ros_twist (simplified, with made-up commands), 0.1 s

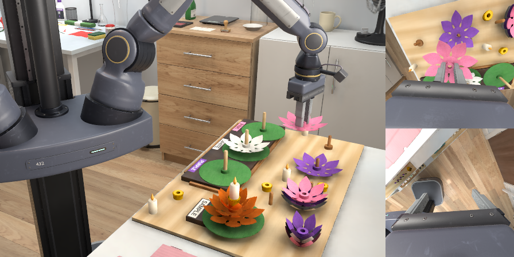R 394 -392 283, 0 0 -100, 0 -100 0, 110. L 330 582 123, 0 0 -100, 29 -96 0, 20. Base. Camera 1106 -193 585, -79 44 -42, 49 87 0

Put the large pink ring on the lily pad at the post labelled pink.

right_twist: {linear: {x: 0.000, y: 0.000, z: 0.000}, angular: {x: 0.00, y: 0.00, z: 0.00}}
right_gripper: {position: 0.110}
left_twist: {linear: {x: -0.235, y: 0.004, z: 0.024}, angular: {x: 0.02, y: -0.01, z: 0.42}}
left_gripper: {position: 0.016}
cmd_vel: {linear: {x: 0.000, y: 0.000}, angular: {z: 0.00}}
